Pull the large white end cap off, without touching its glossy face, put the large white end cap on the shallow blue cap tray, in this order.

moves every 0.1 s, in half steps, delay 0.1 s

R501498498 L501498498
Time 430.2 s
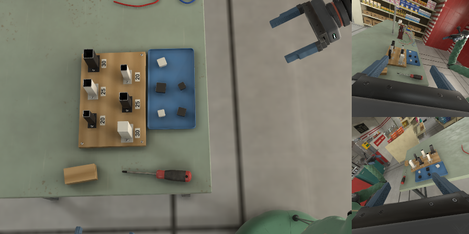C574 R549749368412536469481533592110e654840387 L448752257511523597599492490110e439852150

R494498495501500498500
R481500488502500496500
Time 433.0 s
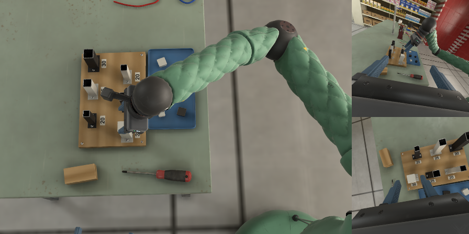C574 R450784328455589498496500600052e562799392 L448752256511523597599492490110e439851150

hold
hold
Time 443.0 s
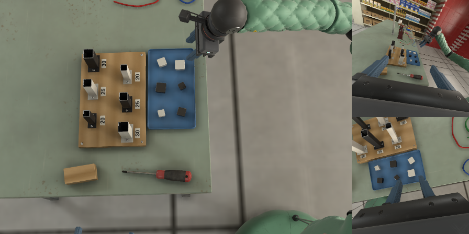C574 R495792382456590499498500600044e627802406 L448752256511524597599492490110e439852149

hold
hold
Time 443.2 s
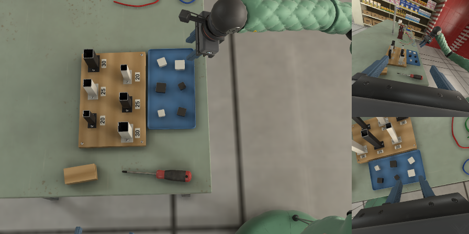C574 R495792382456590499498500600044e627802406 L448752256511524597599492490110e439852149

hold
hold
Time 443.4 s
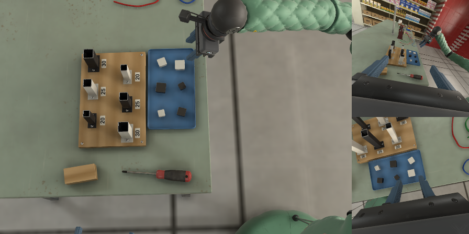C574 R495792382456590499498500600044e627802406 L448752256511524597599492490110e439852149

done
